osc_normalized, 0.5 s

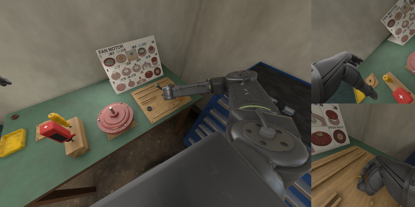R 543 -319 14, 43 18 -88, 39 -92 0, 0, tips 14 28 91, 16 45 92, 5 37 58, -8 35 51, -18 34 46. L 502 270 348, 0 0 -100, -100 0 0, 81, tips 13 10 103, 18 -89 104, 3 -90 105, -11 -90 102, -24 -88 86. Base. Camera 119 -34 567, 53 -27 -80, -46 -89 0

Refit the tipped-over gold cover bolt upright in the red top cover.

[0.002, -0.001, 0.039, 0.000, 0.000, 0.000, 1.00, 0.000, 0.000, 0.000, 0.000, 0.000, 0.000, 0.000, 0.000, 0.000, 0.000, 0.000, 0.000, 0.000, 0.000, 0.000, 0.000, 0.000, 0.000, 0.000, 0.000, 0.000, -1.00, 0.000, 0.000, 0.000, 0.000, 0.000, 0.000, 0.000, 0.000, 0.000, 0.000, 0.000, 0.000, 0.000, 0.000, 0.000, 0.000, 0.000, 0.000]
